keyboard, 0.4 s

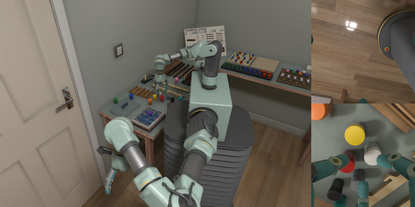R 19 895 1361, 0 100 0, 44 0 90, 45, tips 0 -31 147, 26 15 147, -26 15 147. L -118 700 488, 0 100 0, -18 0 98, 142, tips 0 82 147, 71 -41 147, -71 -41 147. Base. Camera 966, -1 60 80, 100 2 0

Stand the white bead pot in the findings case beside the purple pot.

R> d1 f6 w5
